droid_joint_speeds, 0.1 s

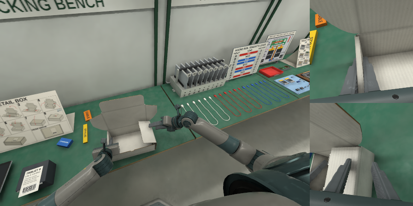R joints 7 40 -27 115 50 -53 50, 555 -176 91, 50 56 -66, -8 -73 -67, 48. L joints 22 29 -65 109 -17 -68 71, 591 109 31, 80 -6 -60, -7 -100 0, 9. Torso joints 827. Base. Camera 128 -28 774, 65 -24 -72, -34 -94 0

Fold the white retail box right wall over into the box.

[-0.24, -0.72, 0.01, 0.31, -1.74, -0.56, 0.03, 0.70, 0.01, 0.00, 0.00, 0.01, 0.01, -0.01, -0.01, 1.00, -0.005, 0.000, 0.000, 0.00]
